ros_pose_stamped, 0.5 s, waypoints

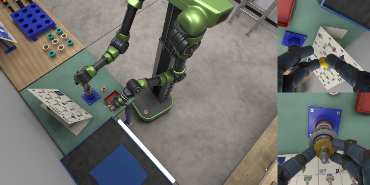R 621 -87 1051, 0 0 -100, -39 92 0, 21, tips 0 -20 144, 12 20 146, -12 16 146. L 525 182 1130, 51 -27 -82, 75 61 26, 12, tips 0 12 146, 12 -24 147, -12 -11 147. Base. Camera 591 595 2257, -23 -33 -92, -86 51 3
right_pose: {position: {x: 0.6207, y: -0.0873, z: 1.0511}, orientation: {x: -0.201, y: 0.980, z: 0.001, w: 0.000}}
right_gripper: {position: 0.0207}
right_thumb: {thumb_x: 0.0000, thumb_y: -0.0201, thumb_z: 0.1444}
right_index: {index_x: 0.0115, index_y: 0.0196, index_z: 0.1460}
right_middle: {middle_x: -0.0115, middle_y: 0.0156, middle_z: 0.1459}
left_pose: {position: {x: 0.5253, y: 0.1822, z: 1.1305}, orientation: {x: 0.442, y: 0.845, z: -0.004, w: 0.302}}
left_gripper: {position: 0.0123}
left_thumb: {thumb_x: 0.0000, thumb_y: 0.0120, thumb_z: 0.1458}
left_index: {index_x: 0.0115, index_y: -0.0237, index_z: 0.1466}
left_middle: {middle_x: -0.0115, middle_y: -0.0111, middle_z: 0.1475}
base: {forward: 0.0000, left: 0.0000, turn_left: 0.000}

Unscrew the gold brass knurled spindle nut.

right_pose: {position: {x: 0.6195, y: -0.0864, z: 1.0516}, orientation: {x: -0.377, y: 0.926, z: -0.001, w: 0.003}}
right_gripper: {position: 0.0043}
right_thumb: {thumb_x: 0.0000, thumb_y: 0.0135, thumb_z: 0.1266}
right_index: {index_x: 0.0115, index_y: -0.0087, index_z: 0.1339}
right_middle: {middle_x: -0.0115, middle_y: -0.0075, middle_z: 0.1345}
left_pose: {position: {x: 0.5249, y: 0.1826, z: 1.1306}, orientation: {x: 0.442, y: 0.845, z: -0.004, w: 0.302}}
left_gripper: {position: 0.0000}
left_thumb: {thumb_x: 0.0000, thumb_y: 0.0054, thumb_z: 0.1434}
left_index: {index_x: 0.0115, index_y: -0.0244, index_z: 0.1471}
left_middle: {middle_x: -0.0115, middle_y: 0.0005, middle_z: 0.1431}
base: {forward: -0.0002, left: 0.0003, turn_left: 0.000}
